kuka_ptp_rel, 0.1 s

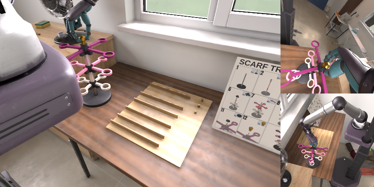R joints -52 53 -23 82 -131 -80 32, 374 346 322, 0 0 -100, -93 37 0, 21, tips 15 27 124, 24 62 126, 6 64 125, -10 42 57, -22 41 52. Torso joints 891. Base. Camera 51 -325 563, 55 57 -61, 70 -71 -3

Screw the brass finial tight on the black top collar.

PTP_REL {A1 -0.28, A2 -1.92, A3 -0.46, A4 4.36, A5 5.30, A6 5.01, A7 3.85}
GRIP(6.3)
